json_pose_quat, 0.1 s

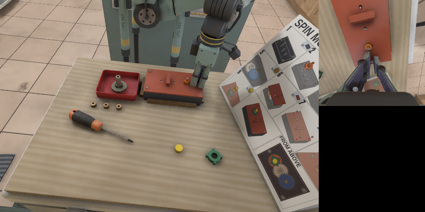R 546 226 79, 0 0 -100, -99 13 0, 8. Base. Camera 1032 135 516, -63 -3 -78, -14 99 7
{"arm": {"position": [0.546, 0.226, 0.079], "rotation": [0.002, 0.658, -0.753, 0.001], "gripper": 0.008}, "base": [0.000, 0.000, 0.000]}

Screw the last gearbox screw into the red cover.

{"arm": {"position": [0.543, 0.228, 0.079], "rotation": [0.002, 0.433, -0.901, 0.001], "gripper": 0.000}}
